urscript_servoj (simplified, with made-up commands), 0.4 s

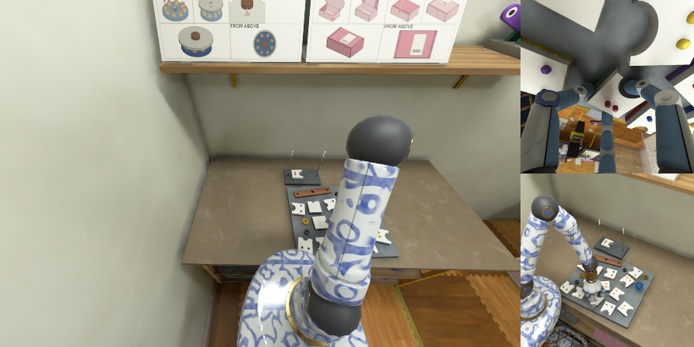R joints 9 32 -28 137 19 19 37, 281 -198 40, -14 -9 -99, 2 -100 9, 48, tips 0 -30 147, 31 18 147, -27 15 147. Torso joints 575. Base. Camera 18 152 777, 66 1 -75, 1 -100 0
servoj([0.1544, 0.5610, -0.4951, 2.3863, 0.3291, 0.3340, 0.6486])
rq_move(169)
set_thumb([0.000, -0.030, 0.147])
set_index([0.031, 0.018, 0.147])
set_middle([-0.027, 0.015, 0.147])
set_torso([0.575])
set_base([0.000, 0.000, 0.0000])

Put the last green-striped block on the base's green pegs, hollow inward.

servoj([0.1420, 0.5601, -0.5061, 2.3854, 0.3228, 0.3487, 0.6564])
rq_move(200)
set_thumb([0.000, -0.026, 0.145])
set_index([0.019, 0.012, 0.144])
set_middle([-0.018, 0.011, 0.143])
set_base([0.000, 0.000, -0.0002])
